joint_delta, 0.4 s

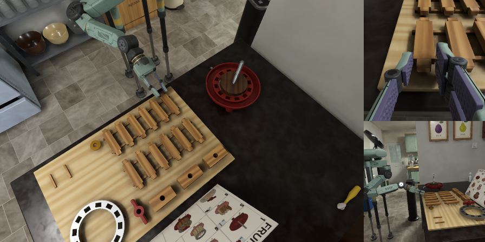R joints 117 68 -103 140 -141 37 30, 670 -179 807, 91 9 -41, 10 -100 0, 31. Torso joints 589. Base. Camera 1126 -355 1551, -34 22 -91, 53 85 0

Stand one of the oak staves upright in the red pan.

R500493493496493499497500 B500500500
